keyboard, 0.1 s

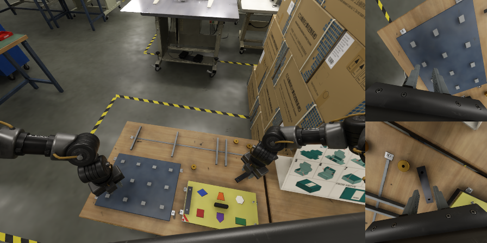R 321 781 296, 0 100 0, 47 0 -88, 35. L -284 707 202, 0 100 0, 76 0 65, 32. Base. Head -6 52. Camera 817, 0 78 62, 100 0 0

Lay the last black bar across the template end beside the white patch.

R> f8
